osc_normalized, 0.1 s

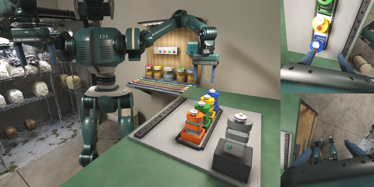R 398 -124 316, 0 0 -100, 0 -100 0, 110. L 214 563 189, 1 1 -100, -55 -83 -1, 70. Base. Camera 973 294 390, -94 -6 -34, -5 100 -3

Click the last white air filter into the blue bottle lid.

[0.000, 0.000, 0.000, 0.000, 0.000, 0.000, -1.00, -0.075, -0.117, 0.009, -0.005, -0.001, -0.001, -0.27, 0.000, 0.000, 0.000]
